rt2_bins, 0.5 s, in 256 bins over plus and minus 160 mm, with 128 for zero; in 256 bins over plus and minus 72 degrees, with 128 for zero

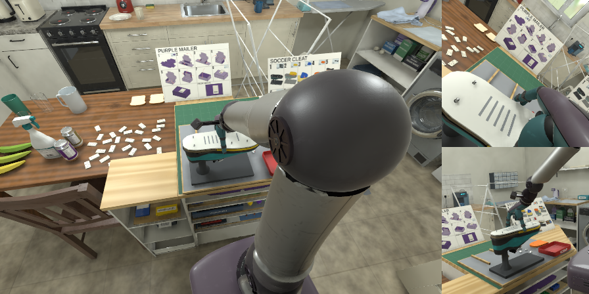R 497 -31 217, 3 0 -100, 99 -13 3, 96, tips 15 -12 123, 24 105 125, 7 107 126, -10 40 66, -21 39 59. Base. Camera 15 129 754, 62 -20 -76, -31 -95 0

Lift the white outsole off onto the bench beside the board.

0 128 128 128 128 128 128 47 128 139 130 128 118 129 128 118 128 128 128 128 128 128 128 128 128 128
